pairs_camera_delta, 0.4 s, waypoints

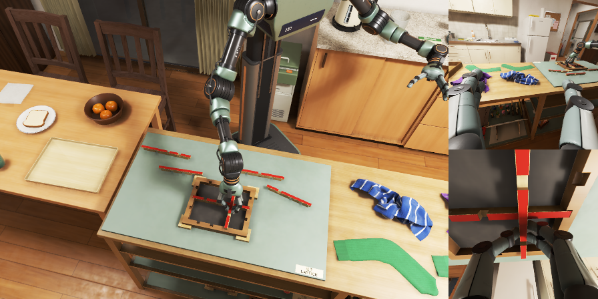R 25 237 1377, -1 81 59, 98 12 -14, 6, tips 0 -12 145, 12 11 147, -12 11 147. L 865 -250 1457, -45 77 -45, -89 -36 26, 126, tips 0 75 145, 12 -74 147, -12 -74 147. Base. Camera 1290, 0 -61 -80

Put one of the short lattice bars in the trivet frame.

R: position x=+1 y=+4 z=+5 rotation rx=+0.1 ry=+0.2 rz=+0.1 grip=-6 thumb thumb_x=+0 thumb_y=+20 thumb_z=-10 index index_x=+0 index_y=-16 index_z=-7 middle middle_x=+0 middle_y=-19 middle_z=-9 | L: position x=+0 y=+0 z=+0 rotation rx=+0.0 ry=+0.1 rz=+0.0 | base forward=+0 left=+0 turn_left=+0.0
